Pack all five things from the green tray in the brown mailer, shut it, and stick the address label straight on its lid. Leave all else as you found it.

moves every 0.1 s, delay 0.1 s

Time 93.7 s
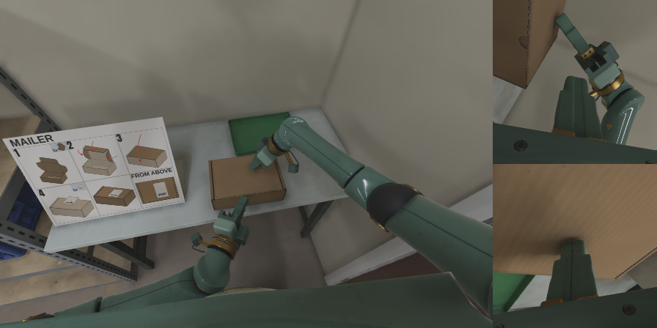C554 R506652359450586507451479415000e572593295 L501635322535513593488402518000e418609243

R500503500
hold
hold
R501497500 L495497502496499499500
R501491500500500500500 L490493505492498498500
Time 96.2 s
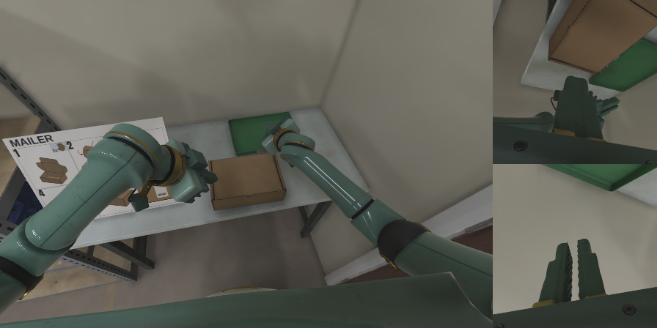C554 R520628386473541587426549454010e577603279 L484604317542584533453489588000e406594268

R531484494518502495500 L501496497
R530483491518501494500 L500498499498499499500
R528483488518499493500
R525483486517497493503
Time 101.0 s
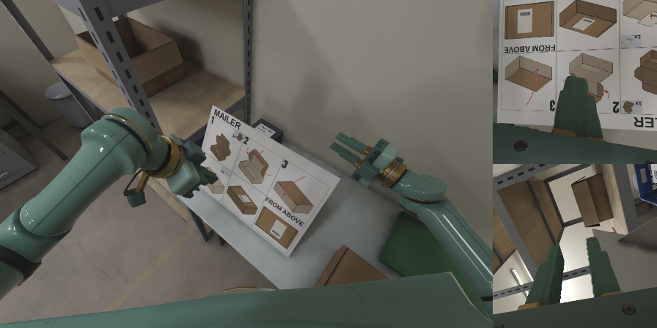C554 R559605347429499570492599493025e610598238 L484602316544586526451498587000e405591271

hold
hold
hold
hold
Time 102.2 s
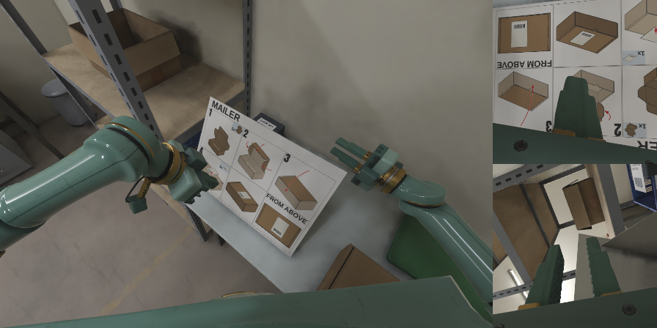C554 R560607345429499570492599493025e612596237 L484604314544586526451498587000e397581274

R500522499e503519501 L500521500e494512508
R500521499e503518501 L500521500e494512508
R500519500e503518501 L500520499e495512508
R500518500e503517501 L500518499e495510509
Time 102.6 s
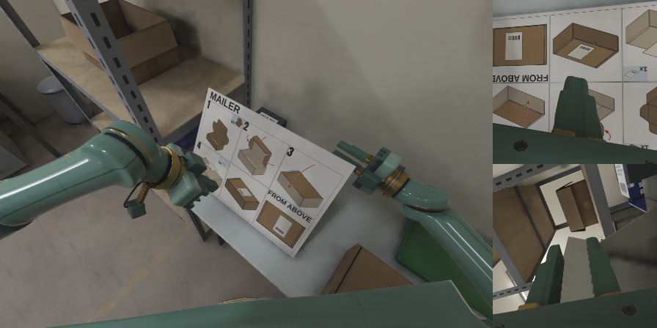C554 R560607342429499570492599493025e614595234 L485604311544586526451498587000e394577276

R500515500e505515501 L500515500e495508510
R500508500e506510501 L500509500e495502510
L500502499e496497506
hold
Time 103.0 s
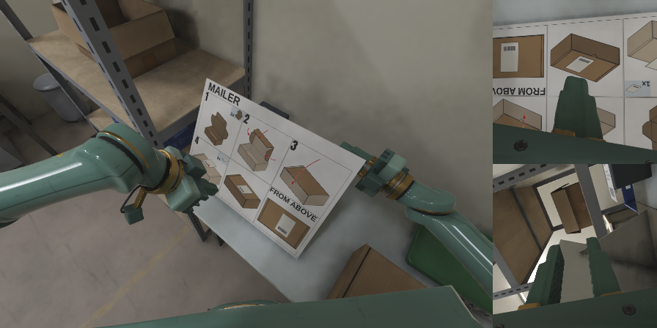C554 R560605340429499570492599493025e616593232 L485602309544586526451499587000e392571277

hold
hold
hold
R492504505499499498500
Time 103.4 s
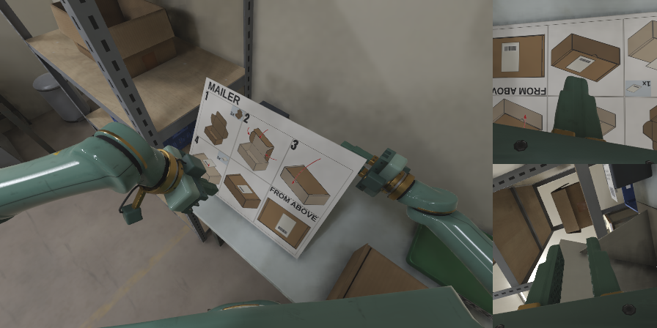C554 R560605340429499570492599493025e616592232 L485602309544586526451499587000e392570277

R483508511499497496503
R472513518499495493500
R465518524498494491500
R461520527498495491500
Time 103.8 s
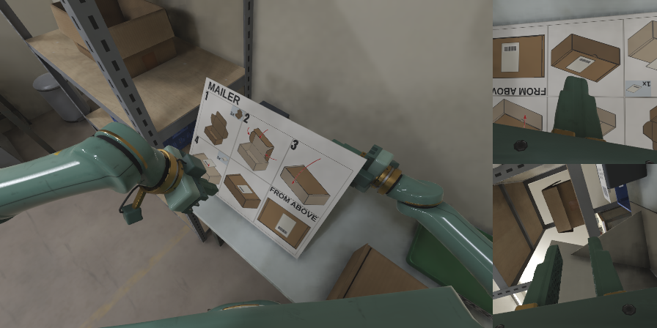C554 R551609346426505567500600492028e616593245 L485602309544586526451499587000e392570277

R459520529498495491500
R459519530498496493500
R460518530498497495500
R461518530499498496500
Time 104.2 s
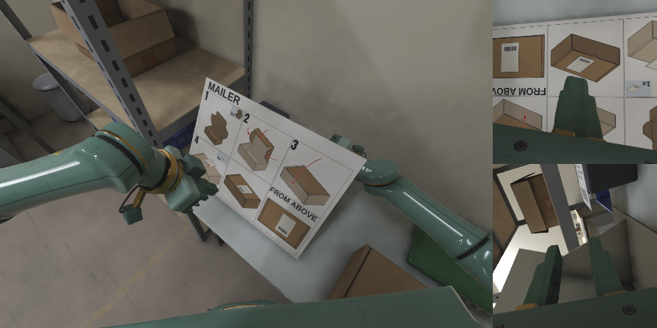C554 R536616357422514562510599490028e611594260 L485602309544586526451498587000e392570277

R464516528
R472512522
R480508515499500499500
R490504507
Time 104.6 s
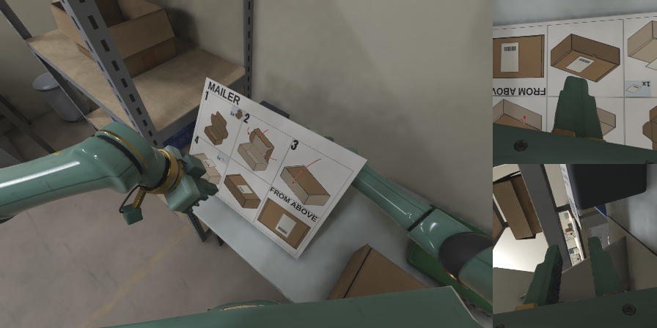C554 R521623368421517560513599490028e598597273 L485602309544586526451499587000e392570277

R497501502
hold
hold
R495503506502500502500
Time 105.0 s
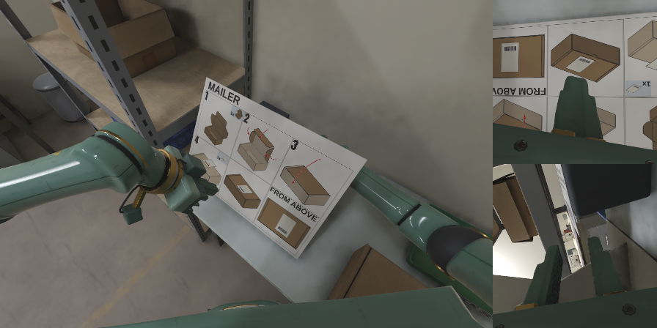C554 R518624370422518560514598489028e596597276 L485602309544586526451499587000e392570277

R489505511503500503500
R486506512502500503500
R486504512502501502500
R488502511
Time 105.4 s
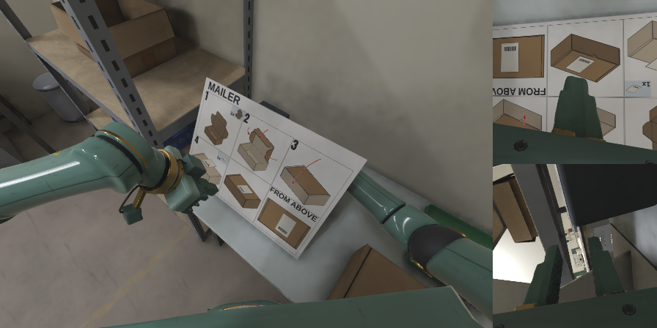C554 R514626374421513560510599492028e585601278 L485602309544586526451499587000e392570277

R489501510
R493500506
R498500502
hold
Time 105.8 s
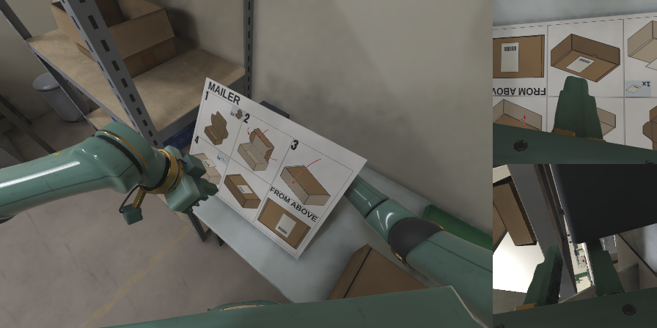C554 R510627378421512560510599493028e581600281 L485602309544586526451499587000e392570277

R500500499500500500492
hold
hold
R500499500500500500492
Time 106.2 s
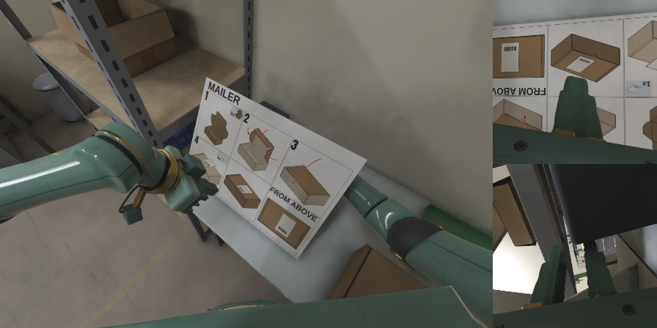C554 R510627378421512561510599493020e581600281 L485602309544586526451499587000e392570277

hold
R500500500500500500495
R500500499
R500499499500500500497
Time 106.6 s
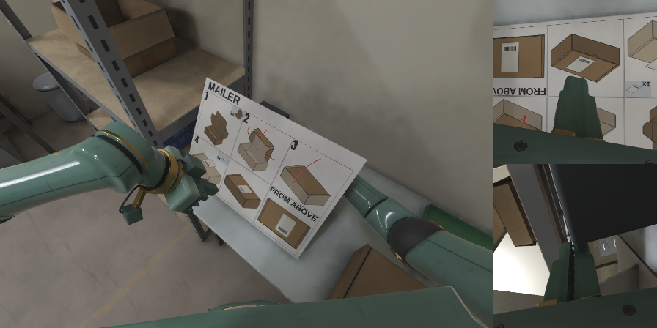C554 R510627378421512560510599493003e581600281 L485602309544586526451499587000e392570277

hold
hold
R501493499500500501500
R501484499
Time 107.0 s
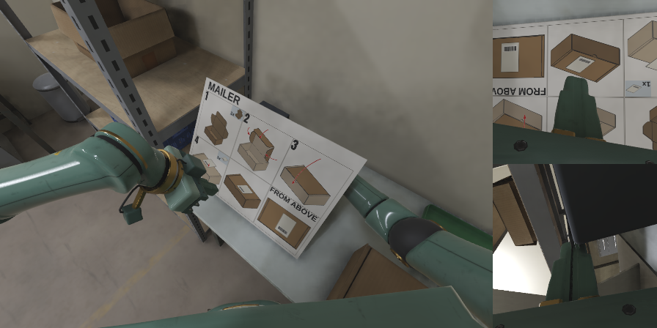C554 R510626378421512561510599493000e582600281 L485602309544586526451499587000e392570277

R502475498501500502500
R503471497502500503500
R503474497502499503500
R502479498502499503500
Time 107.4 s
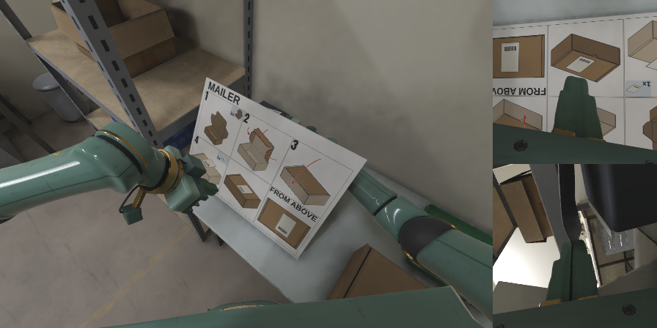C554 R511616377421508561506600495000e587598281 L485602309544586526451499587000e392570277

R501487499
R500494499
hold
hold
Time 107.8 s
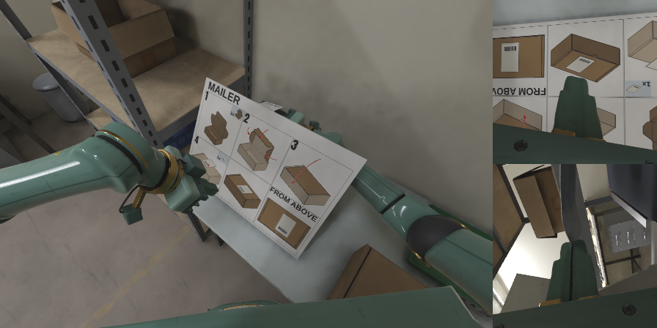C554 R511612377420506560504600496000e589598281 L485602309544586526451499587000e392570277

hold
hold
R507496493500499500500
R515492486500498500500
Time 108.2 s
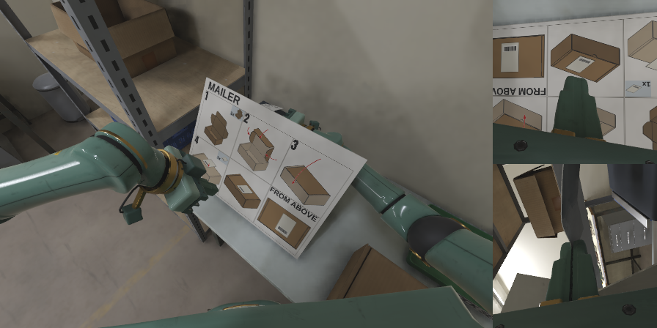C554 R512611377420506560504600496000e590597280 L485602309544586526451499587000e392570277

R524488479501497500500
R529485475501496501500
R533484470501495501500
R536485468501494501500
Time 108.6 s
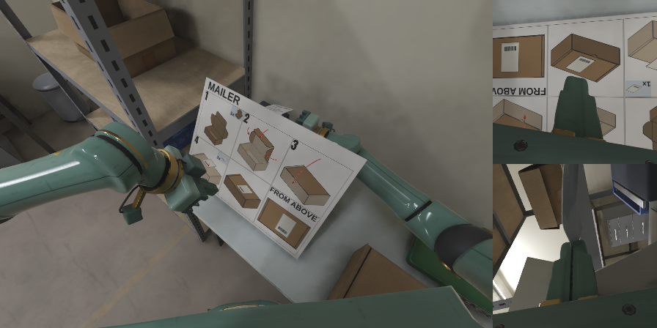C554 R522606368418505557504600497000e604595272 L485602309544586526451499587000e392570277

R539486466501494501500
R539487466501493501500
R539489467501493501500
R536490469501494501500
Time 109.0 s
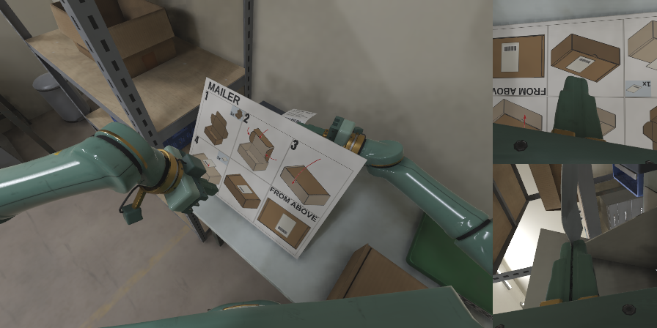C554 R539601354413505549504600498000e617589259 L485602309544586526451499587000e392570277

R528491476501495501500
R520493483
R510496491500498501500
R503498497
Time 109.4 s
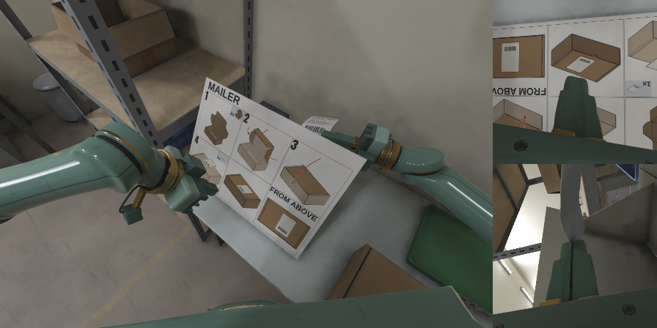C554 R550598345411504545503600499000e623584253 L485602309544586526451499587000e392570277

hold
R500500500
hold
hold
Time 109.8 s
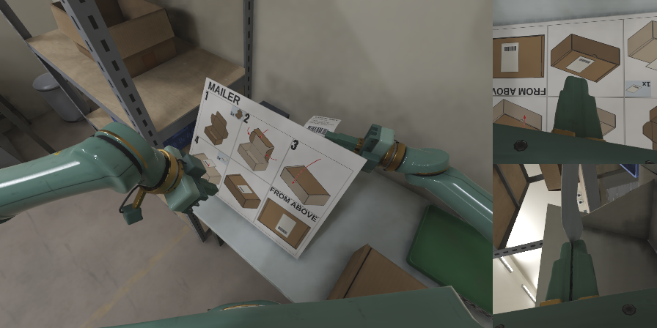C554 R550598344410503544503600498000e623584253 L485602309544586526451499587000e392570277

B500500498
B498501491
B495503480
B493505469
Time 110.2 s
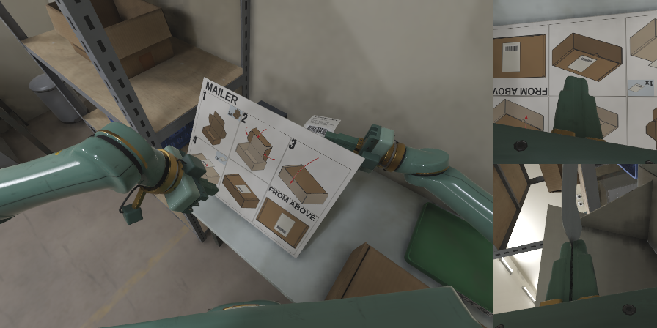C554 R550598344410503544503600498000e623584253 L485602308544586526451499587000e392570276

B491506459
B489507450
B487509441
B485510434
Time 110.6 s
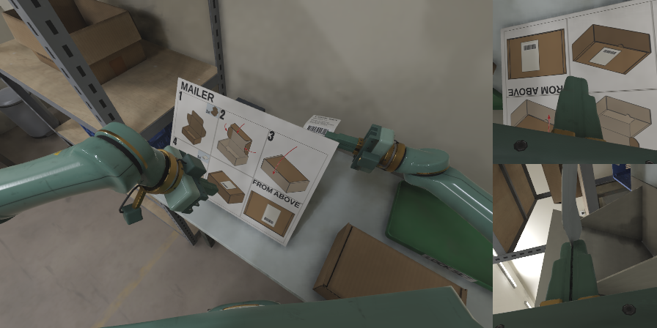C554 R550598344410503544503600498000e623584252 L485602308544586526451499587000e392570277

B484511428
B483511424
B483512420
B483512419
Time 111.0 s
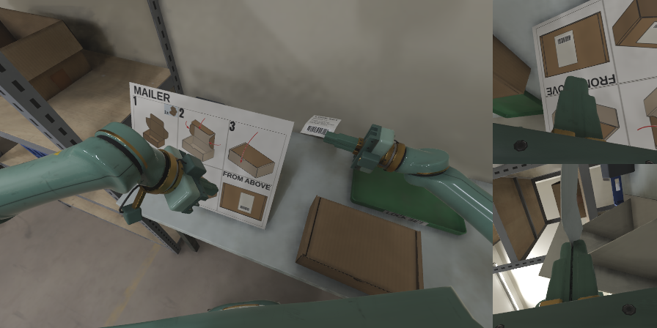C554 R550598344410503544503600498000e623584253 L485602309544586526451499587000e392570277

B482513418
B482512420
B483512423
B484511427
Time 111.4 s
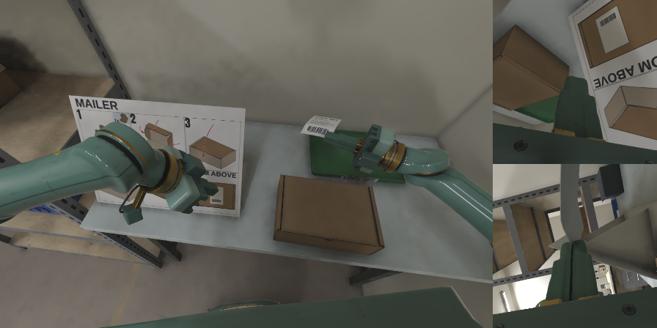C554 R550598344410503544503600499000e622584257 L485602309544586526451499587000e391570275

B485510433
B487509440
B489508448
B490506457
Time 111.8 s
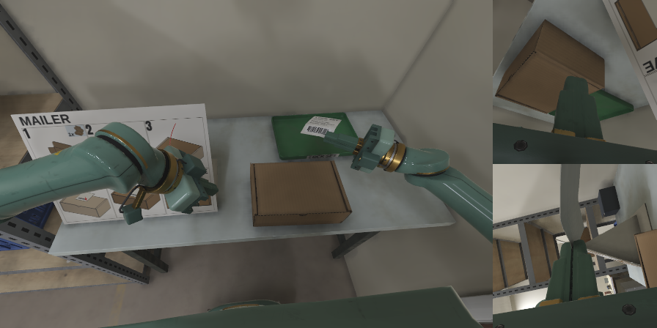C554 R550598344410503544503600499000e622584256 L485602309544586526451499587000e391570276

B492504467
B495503477
B498502488
hold
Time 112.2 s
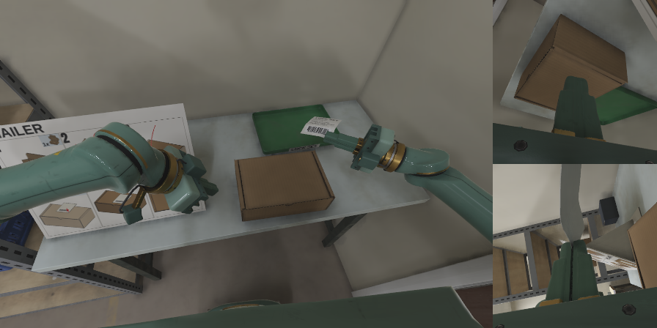C554 R550598344410503544503600499000e623584254 L485602309544586526451498587000e392570277

hold
hold
L502499500
R498501496500497500500 L508500506500502500500
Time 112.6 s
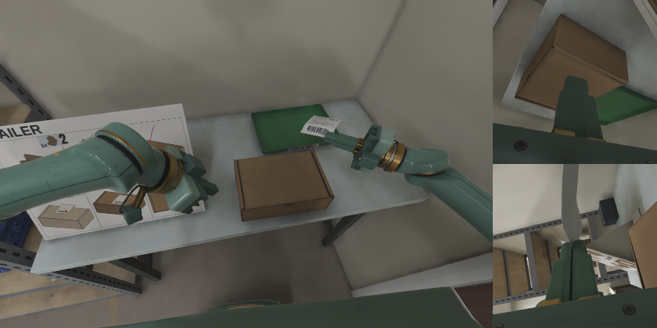C554 R550598344410503544503600498000e623584253 L485602309544586526451499587000e392570277

R496503493500494500500 L515501513500504501500
R493505489500489500500 L524501520499507501500
R491506485500486500500 L531500525499509501500
R490507483500484500500 L534500528500509501500
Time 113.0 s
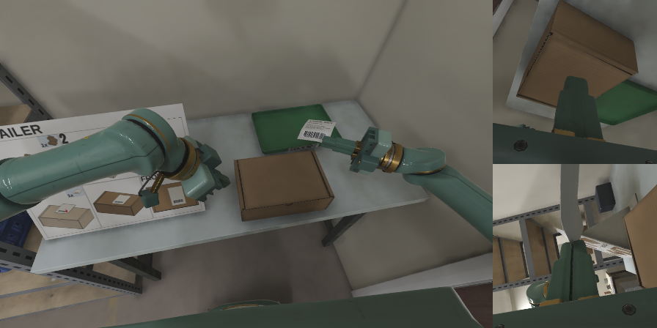C554 R547600340405503531503600499000e622584256 L494602317545587521459499591000e402571285

R489508481500483500500 L534501528500509501500
R489507481500483500500 L534501528499509501500
R490507481501483500500 L534501528499510500500
R490508481501483499500 L534500528500510500500
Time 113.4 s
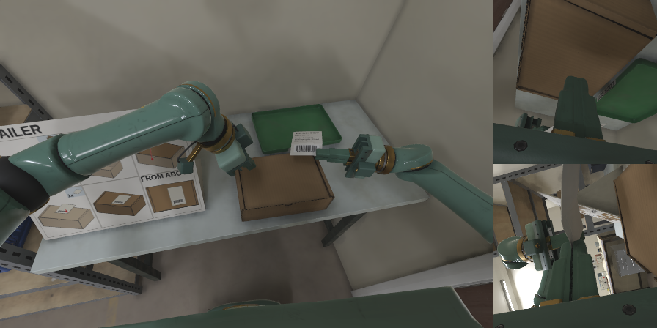C554 R543603332400503507503600500000e620584262 L509603329546588513473500596000e418569294

R490508481500483499500 L532500527500509501500
R491507482500483500500 L526500521500507501500
R492507483500485500500 L519500515501505500500
R493505487500488500500 L510499508
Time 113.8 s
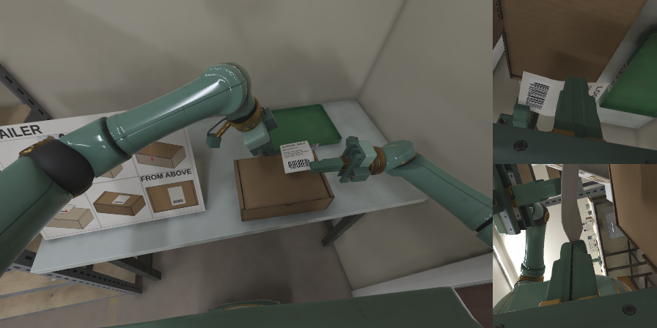C554 R539607325401503485503600501000e617585267 L519603337546589507483501599000e430567298

R495503491500492499500 L503499503
R498501495500496499500
hold
R500500499 L500499499500500500500
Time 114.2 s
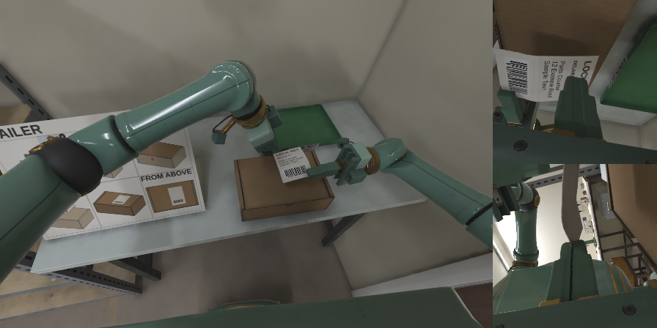C554 R538608322403504476504600501000e616585270 L521603339546588508484500599000e434567299

hold
hold
hold
R499507499 L505506503
R498514498500501500500 L511513505
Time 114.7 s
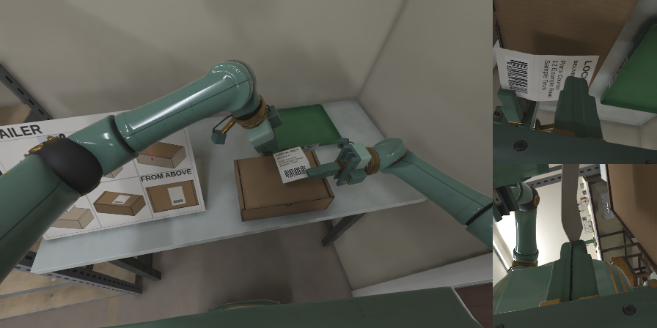C554 R538608322403504476504600501000e615585270 L521603339546588508484500599000e435567299

R498518498 L516518506
R498518498500501500500 L516519506
R499515498501501500500 L515519505
R500512498 L513518504
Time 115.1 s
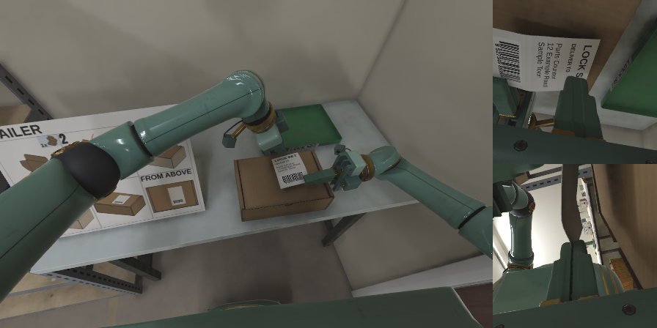C554 R537616321403503477503600501000e613588270 L528611342546588507484500599000e443570298

R501510499 L511517502
R501509499 L509515501
R501505499 L505509500
hold
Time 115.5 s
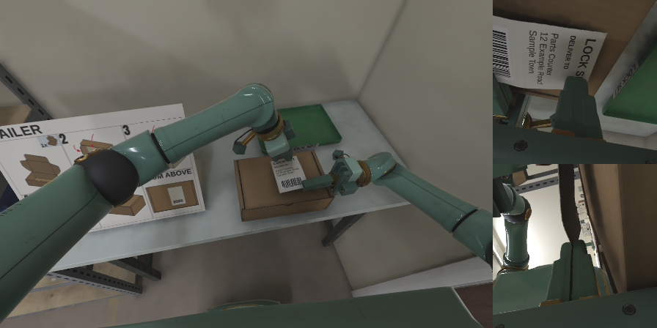C554 R537620321403504477503600501000e612589270 L532617343546588507484500599000e447572297

hold
hold
L500506500
L500511500
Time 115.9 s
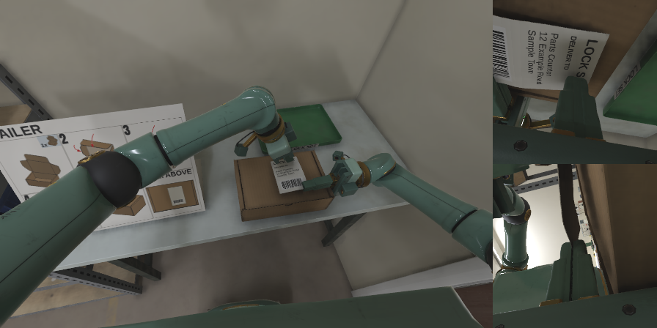C554 R538620321403504477504600501000e612589270 L532618343546588508484500599000e448572297

L500511499
L500509500
L500508500
L499507500
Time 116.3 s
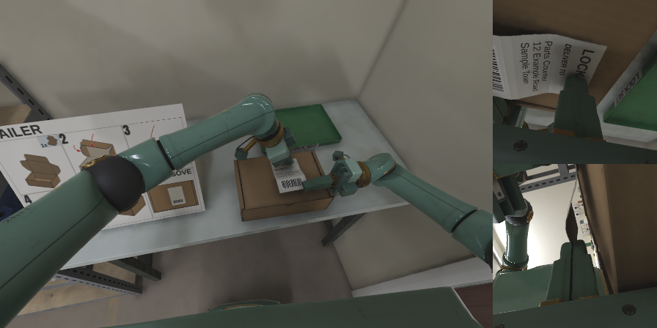C554 R538620321403504477504600501000e612589270 L533623343547588508484500599000e449574296

L499507500
L499507500
L499507500499499501500
hold
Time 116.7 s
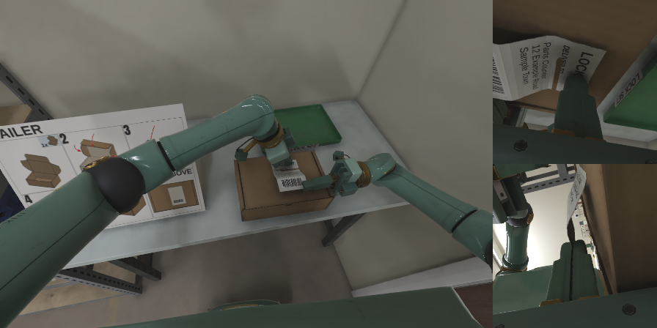C554 R538620321403504478504600501000e612589270 L533623343547588508484500599000e449574296

hold
R500498499500499502510 L499506500
R500497499500499502512 L499505500
R500497499
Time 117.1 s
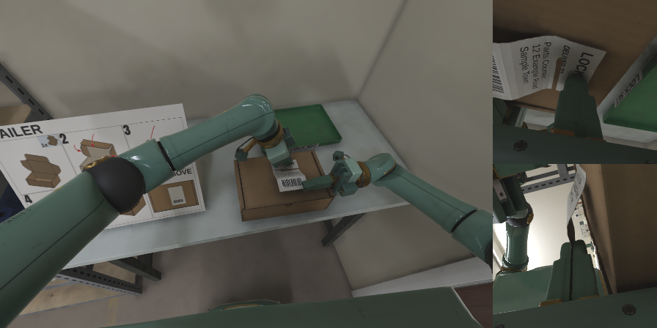C554 R538620321403503477503600501013e612589270 L533623343547588508484500599000e449574296

R500497498
R503497492
R507498485499500500504
R514496484
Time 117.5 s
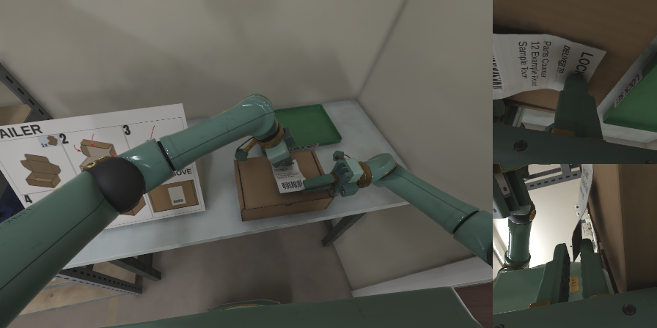C554 R538619319403503477502600501012e613589269 L533623343547588508484500599000e449574296

R521491488500500500511
R530484498
R534478509500499500509 L500504499
R527473522 L500498495
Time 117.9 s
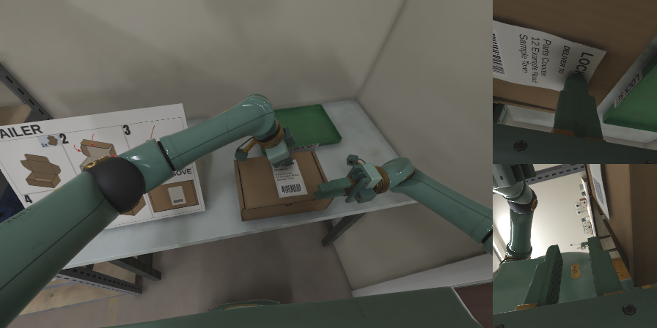C554 R549614315403503477503600501036e621582265 L533623343547588508483500599000e449574296

R517471530500500501504 L501491490
R509476526 L502486485
R504484518 L502485481
R501492509 L503490480
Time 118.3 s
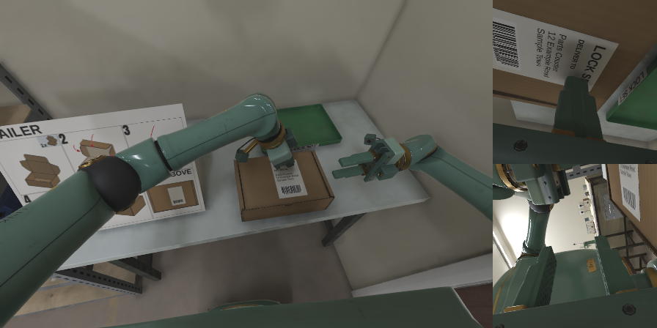C554 R556604326403503477502600501040e620579271 L533619338546588508483500599000e446574296

L503496482
L502499489
hold
L500500499
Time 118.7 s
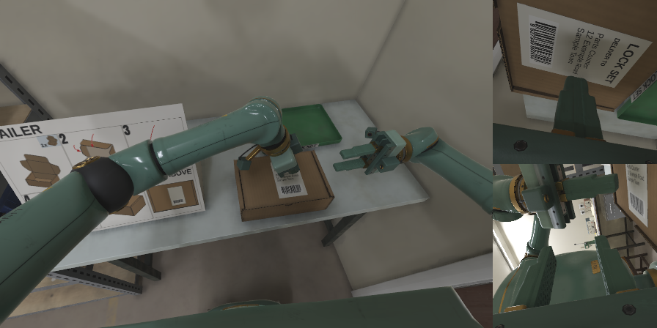C554 R556602328403502477502600501040e620578272 L534617332546588508483500599000e444574296

hold
hold
hold
L500499499
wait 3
L499505499
L497510498501501500500
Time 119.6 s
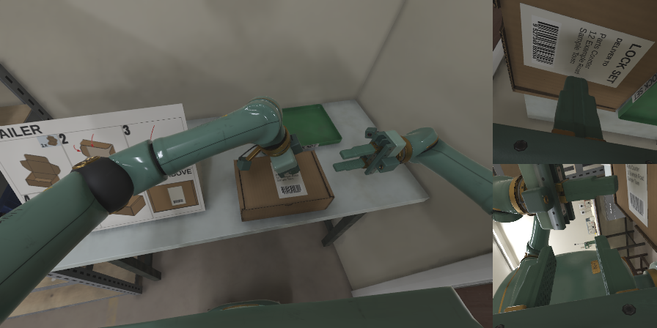C554 R556602327403502477502600501040e620579272 L534617332546588507483500599000e444575296

L497511497
L498509498
L499509499
L500508500
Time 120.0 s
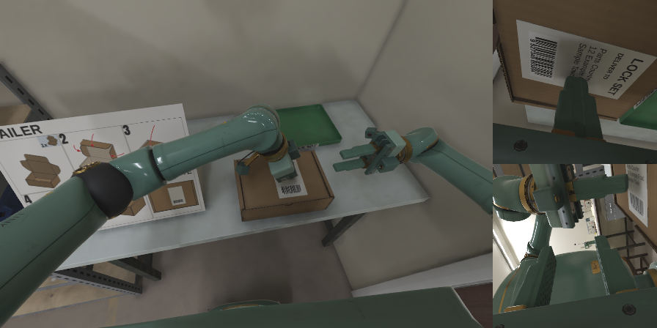C554 R556602327403502477502600501040e620579272 L533621332546588508484500599000e443577295

L500504500
L500501500500500500516
L498497499
L495492500500500500528
